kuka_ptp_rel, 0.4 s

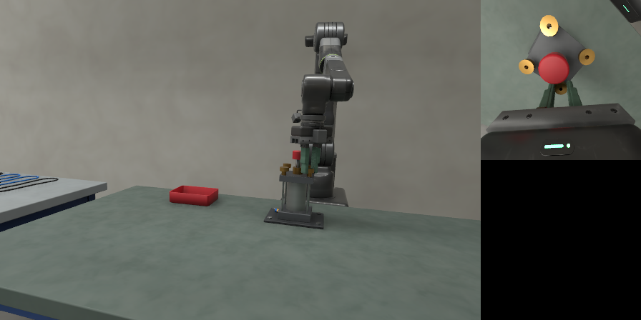R joints -8 19 99 0 62 147, 454 -9 164, 0 0 -100, -66 75 0, 23. Torso joints 446. Base. Camera 1301 32 300, -95 -28 -14, -28 96 3

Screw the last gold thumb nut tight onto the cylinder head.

PTP_REL {A1 0.08, A2 0.16, A3 -0.12, A4 -0.03, A5 -0.01, A6 -21.35}
GRIP(37.8)
